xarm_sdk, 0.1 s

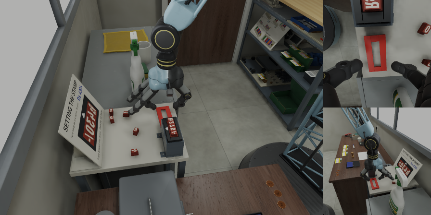R 679 -285 52, 3 -1 -100, 93 -36 3, 58, tips 0 -42 165, 30 119 162, 0 40 167, -30 125 156. Camera 931 253 598, -30 -67 -68, -91 41 -1
arm.set_servo_cartesian([679.1, -285.0, 52.4, 178.4, 0.0, 69.1])
arm.set_gripper_position(324)
arm.move_thumb(0.0, -41.8, 165.0)
arm.move_index(30.3, 118.7, 162.2)
arm.move_middle(0.0, 39.6, 167.3)
arm.move_ring(-30.3, 125.2, 156.3)

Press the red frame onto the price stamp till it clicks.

arm.set_servo_cartesian([678.7, -286.4, 47.3, 178.1, 0.3, 69.6])
arm.set_gripper_position(328)
arm.move_thumb(0.0, -42.3, 165.4)
arm.move_index(30.3, 124.3, 156.5)
arm.move_middle(0.0, 39.7, 167.2)
arm.move_ring(-30.3, 125.3, 156.2)
